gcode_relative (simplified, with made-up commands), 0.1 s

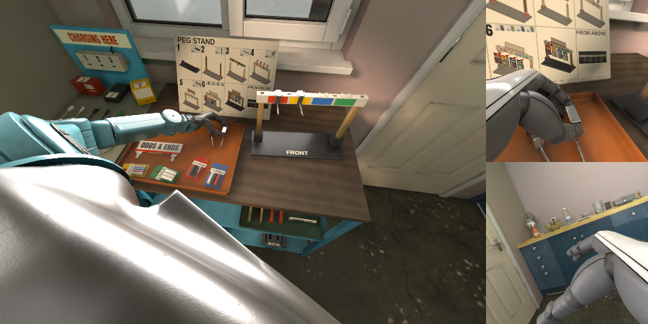R 233 -493 100, 93 16 -34, 25 -93 25, 96, tips 15 -12 123, 21 106 124, 4 106 125. L 492 445 33, 37 -63 -68, -87 -50 0, 25, tips 15 -26 124, 21 -65 126, 4 -66 125. Base. Head 38 55. Camera 108 44 602, 45 35 -82, 62 -79 0

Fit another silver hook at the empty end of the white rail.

T2 G91 G1 X0.1 Y0.0 Z12.1 A0.0 B0.0 C0.0 S9.8
